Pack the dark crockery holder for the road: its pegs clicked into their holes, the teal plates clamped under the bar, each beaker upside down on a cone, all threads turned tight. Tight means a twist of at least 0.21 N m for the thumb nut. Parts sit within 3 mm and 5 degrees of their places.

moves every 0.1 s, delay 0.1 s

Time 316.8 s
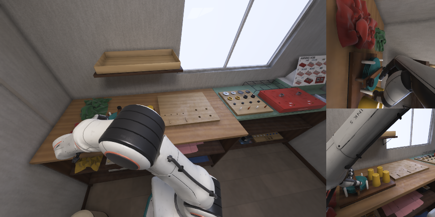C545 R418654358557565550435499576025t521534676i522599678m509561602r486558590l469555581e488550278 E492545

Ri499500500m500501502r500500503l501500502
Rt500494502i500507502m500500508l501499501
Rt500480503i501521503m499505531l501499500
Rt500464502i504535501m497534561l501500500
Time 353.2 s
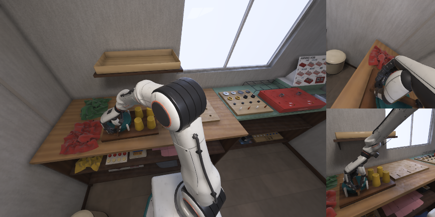C545 R419662359499600500400499498021t521544676i534583678m509587678r486561580l469559572e510545296 E492545

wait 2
Rt511530490i497483494m499485493
Rt504512497i499494498m500494498
Rt500499500i500501500m500501500
Rt500499500m500501500
Rt501499500i499502500m500502500
Rt501499500i499502500m500502500
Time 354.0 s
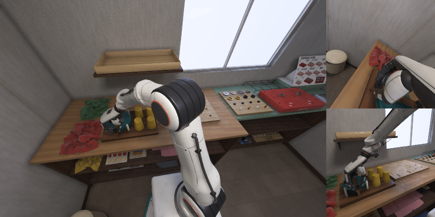C545 R419662359500600500400500497025t520541676i535585679m509589678r486561580l469559572e509545296 E492545

Rt501496500i499506500m500505500r500499501l500499501
Rt501490500i500515499m500510500r500496504l500498505
Ri500514499m500509500r500497509l500498504
Rt500496500i500508500r500500507l501498508
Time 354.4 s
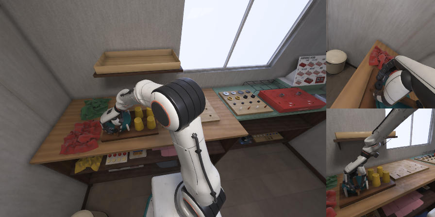C545 R419662358500600500400500498041t521534677i534596678m509597678r486558582l469558575e509545296 E492545

Rr500499504l501499505
Ri500499500r500500503l501500504
R501498500r500500503l501500502
R501494503500500501500r500500503l500500502
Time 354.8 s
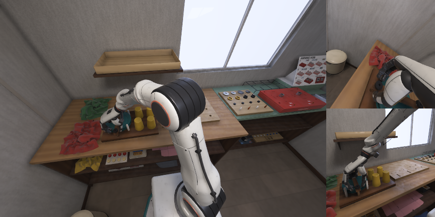C545 R419662358500600500400500498046t521533677i534600678m509600678r486558589l469556581e509545296 E492545

R500490507500501502500r500500503l500500502
R499486519501504504500r500500503l500500502
R497485531502507507500r500500502
R497487541502509509500l501499501
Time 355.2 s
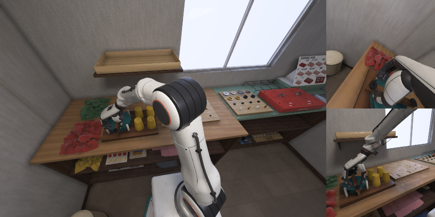C545 R418657365495600501400495502046t521533677i534600678m509600678r486558593l469556584e510545297 E492545

R496489545503511511500
R497492546503511512500
R497494547503511512500
R496498548503511512500
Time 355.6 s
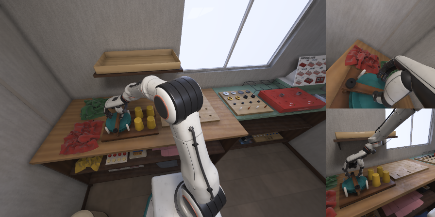C545 R416653385480598506404479516046t521533677i534600678m509600678r486558594l470555585e511548302 E492545

R496499547503511511500
R496499547502511511500
R495497544502510511500
R496498535502508510500
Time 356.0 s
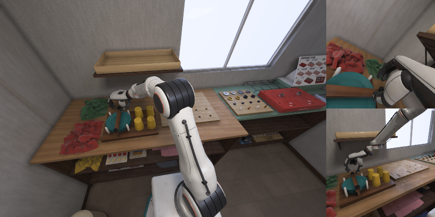C545 R413653406467593512412464530046t521533677i534600678m509600678r486558594l470555585e509554312 E492545

R497498523502506507500
R499498511502504504500
hold
hold
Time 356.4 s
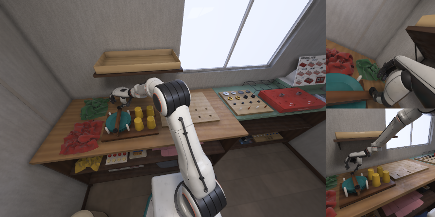C545 R411652415460590516417457536046t521533677i534600678m509600678r486558594l470555585e508558317 E492545

hold
hold
R499507500
R497513500500499500500
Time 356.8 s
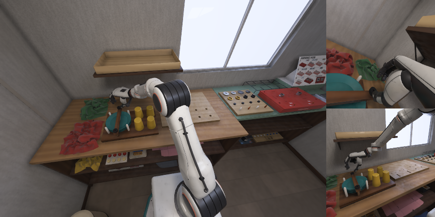C545 R411652415460590517418456536046t521533677i534600678m509600678r486558594l470555585e508558317 E492545

R498511500
hold
R502498499501500500500
hold
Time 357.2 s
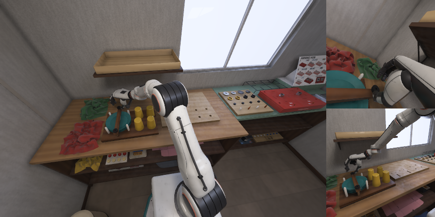C545 R410656415460590517417457535046t521533677i534600678m509600678r486558594l470555585e507560319 E492545

hold
R500499499
R499499498
R497499497
R496499496
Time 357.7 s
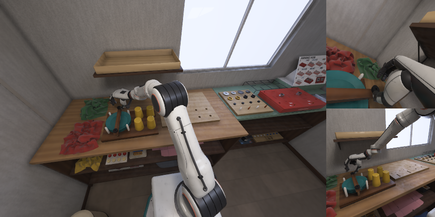C545 R410656415460590517417457535047t521532677i534600678m509600678r486558594l470555585e507560318 E492545

R495499495
R495499495t502503500
R495499496
R494499496t503505500
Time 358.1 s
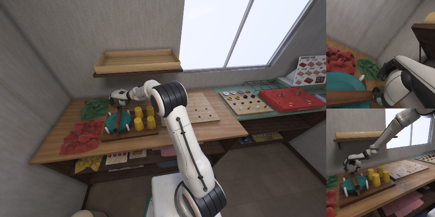C545 R408656414461590517417457535049t520530677i534600678m509600678r486558594l470555585e506560318 E492545

R494500496
R494500498t502507499
R494499500
R494499500t499507499
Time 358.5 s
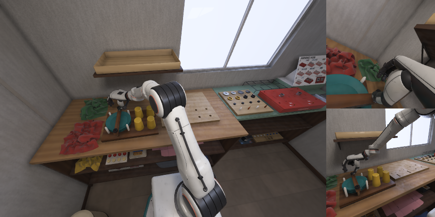C545 R406656413461590517417457535048t523530677i534600678m509600678r486558594l470555585e505560318 E492545

R495499500
R495498501t497506499
R495498501t496505499
R495499501t495504499
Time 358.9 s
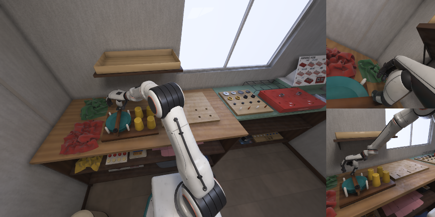C545 R403657413460590517417457535045t525534677i534600678m509600678r486558594l470555585e504561318 E492545

R496499502t495503499
R497499504t495501500
R498499505t495500500
R498499505t495499500
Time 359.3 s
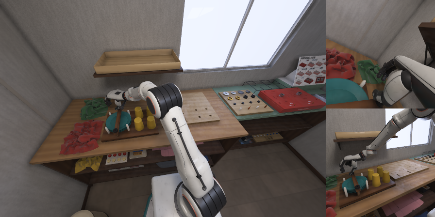C545 R401657413460590517417457535042t523537676i534600678m509600678r486558594l470555585e502562319 E492545

R498500505t494498500
R498500505t494497500
R499500505t494496500
R500500506t495495500
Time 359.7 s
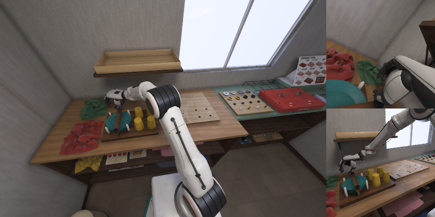C545 R399657415460590517417457535041t522537676i534600678m509600678r486558594l470555585e501564320 E492545

R502500507t495494501
R504500507t495493501
R504501506t495492501
R504501506t495491501
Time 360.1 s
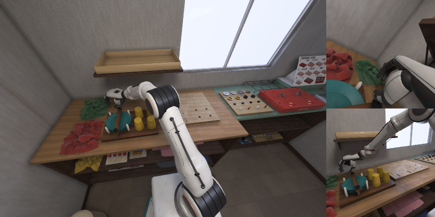C545 R398657418460590517417457535041t521537676i534600678m509600678r486558594l470555585e501566321 E492545

R505501506t496490501
R505502506t496489501
R505502505t496488501
R506502504t497488501
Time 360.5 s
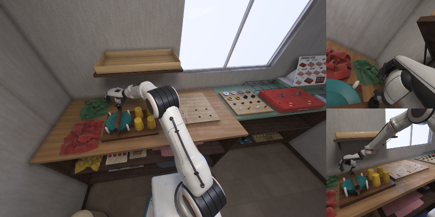C545 R399656420460590517417457535042t520537676i534600678m509600678r486558594l470555585e501567322 E492545

R507502503t497487501
R508502502t498487501
R508502501t499487501
R509502501t501487501
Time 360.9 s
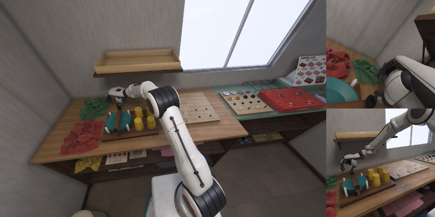C545 R401656422460590517417456535044t518535676i534600678m509600678r486558594l470555585e502567323 E492545

R508502501t503487501
R508502501
R507502498t505490501
R507502496t505492501
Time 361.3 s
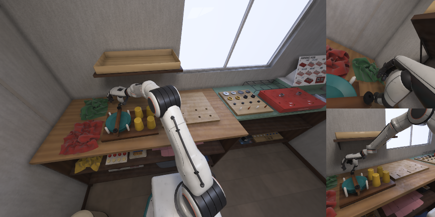C545 R403656423460590517417456535049t517530676i534600678m509600678r486558594l470555585e503567324 E492545

R507501495t505495501
R506500495t506497501
R506499496t507499501
R506499495t508501501
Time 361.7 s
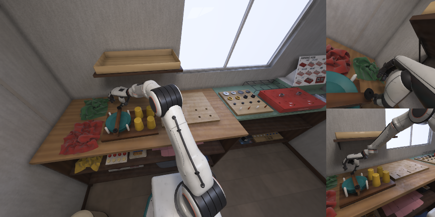C545 R405656423460590518417456535053t518526677i534600678m509600678r486558594l470555585e504566323 E492545

R506499495t508502501
R505499494t508503501
R504499493t508504500
R503499492t508505500
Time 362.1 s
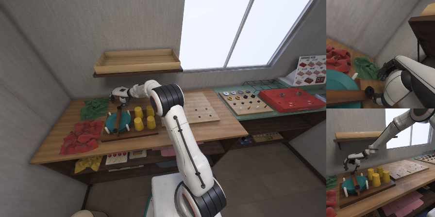C545 R408656422460590518417456535052t520527678i534600678m509600678r486558594l470555585e505565322 E492545

R502499491t508506499
R502498491t508506499
R501498492t508507499
R500498492t508508499
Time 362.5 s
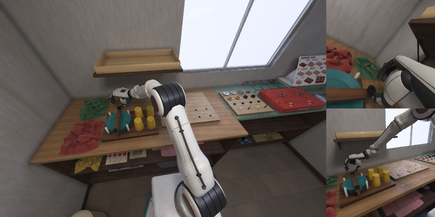C545 R409656419460590518417457535051t521528677i534600678m509600678r486558594l470555585e506563321 E492545

R499499492t507509499
R497498492t507510498
R496498493t505511498
R496499493
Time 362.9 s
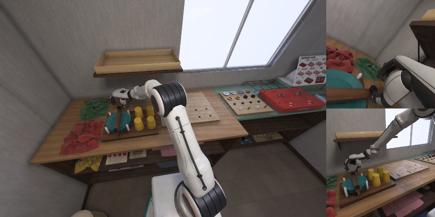C545 R409656417461590517417457535051t523528677i534600678m509600678r486558594l470555585e506561319 E492545

R496499493t503513498
R496498494t501513498
R495498495t499512498
R494497497t498512498
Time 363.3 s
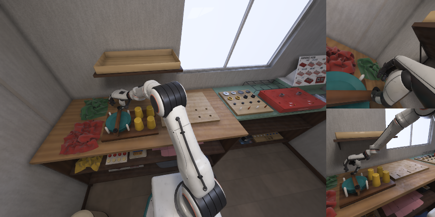C545 R408657414461590517417457535048t527531677i534600678m509600678r486558594l470555585e506561318 E492545

R494497498t497511498
R495498498t495510499
R495498499t494508499
R495498499t493505499
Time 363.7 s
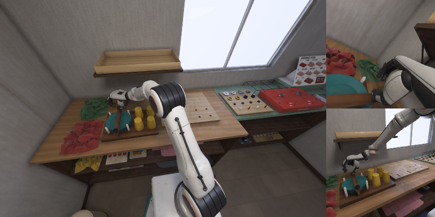C545 R406657413460590517417457535042t527537676i534600678m509600678r486558594l470555585e505561318 E492545

R496499500t493502499
R496500501t493499500
R495500502t493496500
R495500503t493495501
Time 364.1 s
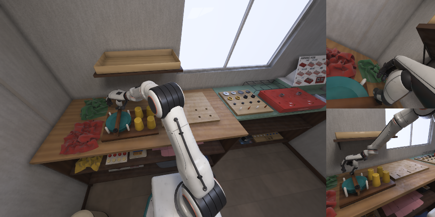C545 R403657413460590517417457535038t524541675i534600678m509600678r486558594l470555585e504561318 E492545

R496501503t493495501
R497501503t493495501
R497501503t493494500
R498501504t494494500
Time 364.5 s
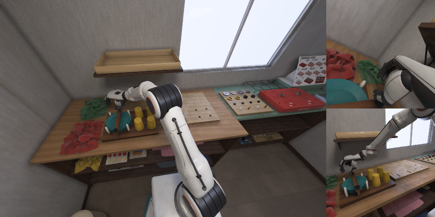C545 R401657413460590517417457535041t522537676i534600678m509600678r486558594l470555585e502562319 E492545

R499501506t494494500
R501501507
R501501507t494494500
R502501507
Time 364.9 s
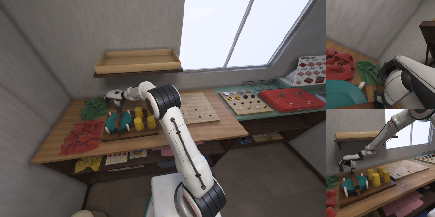C545 R399657415460590517417457535043t522536676i534600678m509600678r486558594l470555585e501564320 E492545

R502501508t494493501
R502501508t494492501
R502502506t494491501
R504502506
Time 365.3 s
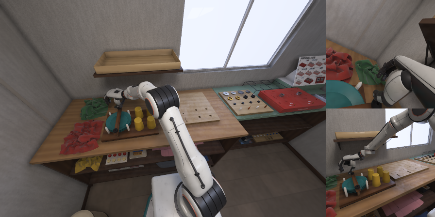C545 R398657418460590517417457536043t521536676i534600678m509600678r486558594l470555585e501566321 E492545

R506502505t495490501
R507502505
R507502505t496488501
R507502505
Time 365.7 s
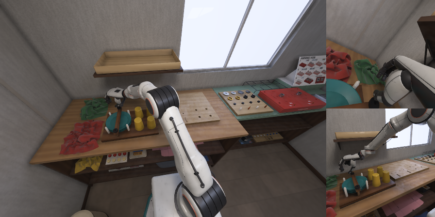C545 R399657420460590517417457535042t520537676i534600678m509600678r486558594l470555585e501567322 E492545

R507502504t498487501
R507502503t499487501
R507502502t500487501
R508502501t501487501
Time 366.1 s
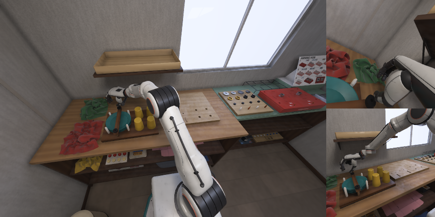C545 R401656422460590517417456535045t517534676i534600678m509600678r486558594l470555585e502568323 E492545

R508502499t502488501
R508502498t503489501
R508502498t505491501
R508502498t506492501
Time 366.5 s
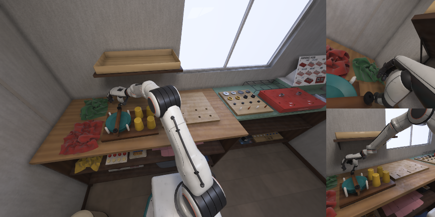C545 R403656423460590518417456535049t517530676i534600678m509600678r486558594l470555585e503567323 E492545

R507501498t506494501
R506500497t507497501
R506499496t506499501
R506499494t506501501
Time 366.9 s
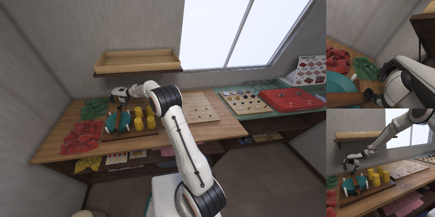C545 R406657423460590517417456535053t519526677i534600678m509600678r486558594l470555585e504566323 E492545

R505499493t507502501
R505499493t507503500
R504499493t507504500
R504499493t508505499
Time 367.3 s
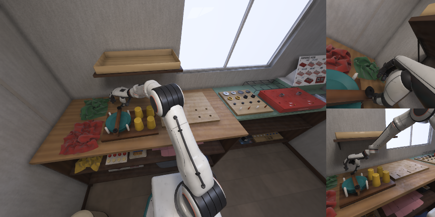C545 R408657421460590518417456535052t519527678i534600678m509600678r486558594l470555585e505565322 E492545

R503498493t508505499
R501498492t508506499
R500498491t507507499
R499498491
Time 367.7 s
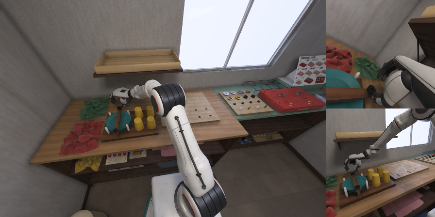C545 R409657419460590518417457535051t521528677i534600678m509600678r486558594l470555585e506563321 E492545

R499498491t507509499
R498498492t507510499
R498498493t506511499
R497499493
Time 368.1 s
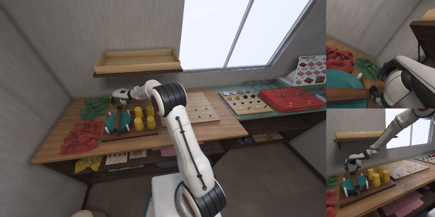C545 R409657417460590517417457535051t523528677i534600678m509600678r486558594l470555585e506561319 E492545

R495499494t503512499
R494499495t502512498
R494499495t499512498
R494499496t498512498
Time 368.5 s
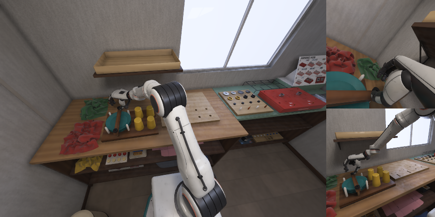C545 R408657414461590517417457535048t527530677i534600678m509600678r486558594l470555585e505561318 E492545

R495499496t496511498
R495498498t495509498
R495497499t494506499
R495498500t494504499
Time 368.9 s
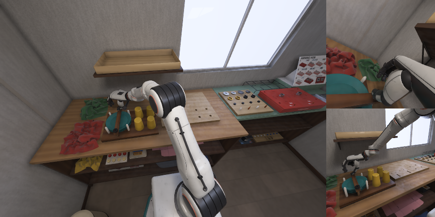C545 R405657413460590517417457535041t526538676i534600678m509600678r486558594l470555585e505561318 E492545

R496499501t493501500
R496500501t493499500
R495500501t493497500
R495501501t493496500
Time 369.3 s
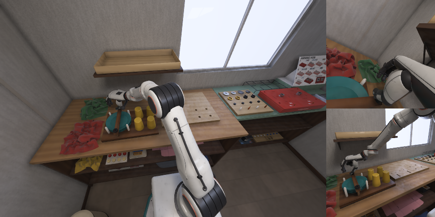C545 R403657413460590517417457535039t524540676i534600678m509600678r486558594l470555585e504561318 E492545

R496501502t494496500
R498501504t494495501
R498500505t495495501
R498501506t494494501
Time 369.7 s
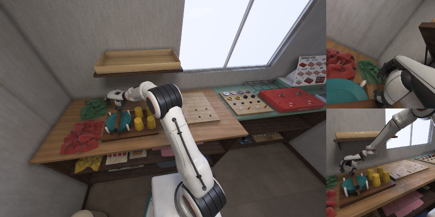C545 R401657413460590517417457535042t522537676i534600678m509600678r486558594l470555585e502562319 E492545

R499501506
R499501506t494495500
R499501506t494494500
R501501506
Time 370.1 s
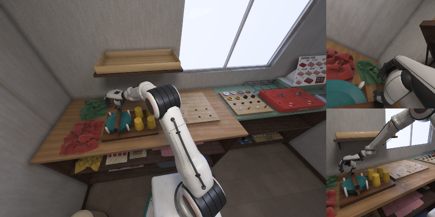C545 R399657415460590517417457536043t522536677i534600678m509600678r486558594l470555585e501564320 E492545

R503501507t494493500
R504501507
R505501507
R505501507t494491501
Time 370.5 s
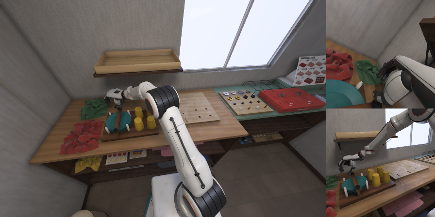C545 R398657418460590517417457536043t522536676i534600678m509600678r486558594l470555585e501566321 E492545

R505502507t494490501
R504502506t495489501
R505502505t496488501
R506502503t497488501
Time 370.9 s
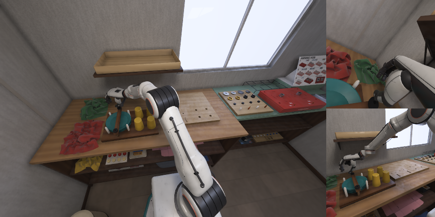C545 R399657420460590517417457535043t519536676i534600678m509600678r486558594l470555585e501567323 E492545

R507502502t499488501
R508502502
R508502502t501488502
R508502501t502488502
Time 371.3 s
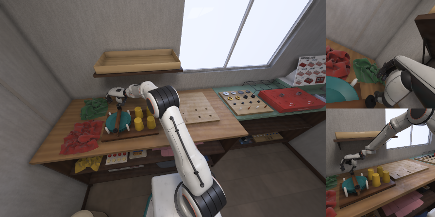C545 R401657422460590517417456535045t517534676i534600678m509600678r486558594l470555585e502568323 E492545

R508502501t503488502
R508502500t505490501
R507502498
R507502496t506494501
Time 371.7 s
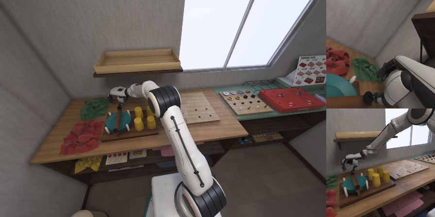C545 R403657423460590517417456535050t517529677i534600678m509600678r486558594l470555585e503567324 E492545

R507502496
R506500495t507496501
R506499495t507499500
R506499495t507500500
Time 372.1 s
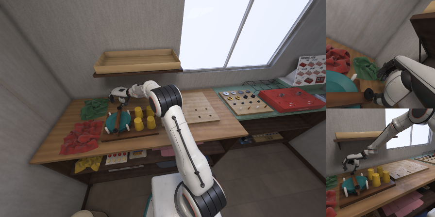C545 R405657423460590518417456535052t518527677i534600678m509600678r486558594l470555585e504566323 E492545

R506499495t508502500
R505499494t508503500
R504499492t508504500
R503499492t507505500
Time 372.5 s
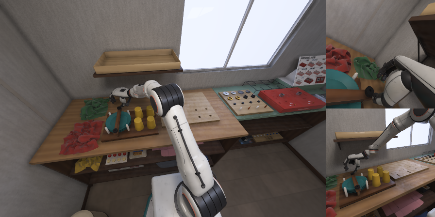C545 R408657422460590518417456535052t520527677i534600678m509600678r486558594l470555585e505565322 E492545

R502498492t508505499
R501499492t508506499
R501499491t508507499
R500498491t507508499
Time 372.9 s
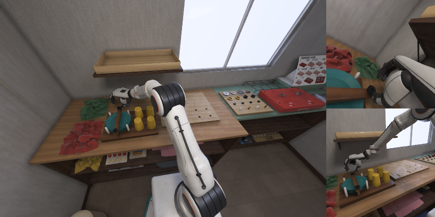C545 R409657419460590518417457535051t521528677i534600678m509600678r486558594l470555585e506563321 E492545

R499498492t507509499
R497499493t506510499
R496499493
R496499492t505511499
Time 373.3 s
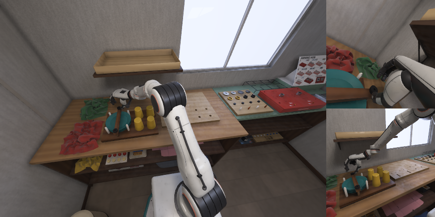C545 R409657417460590517417457535051t523528677i534600678m509600678r486558594l470555585e506562320 E492545

R496499492t504513499
R496499494
R495498496t499511498
R494498497t498510498
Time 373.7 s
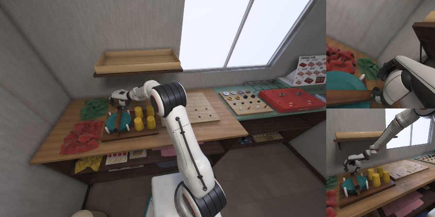C545 R408657414461590517417457535047t527532677i534600678m509600678r486558594l470555585e506561318 E492545

R494498498t496509498
R494498498t495508499
R495499498t494506499
R495499499t493503499
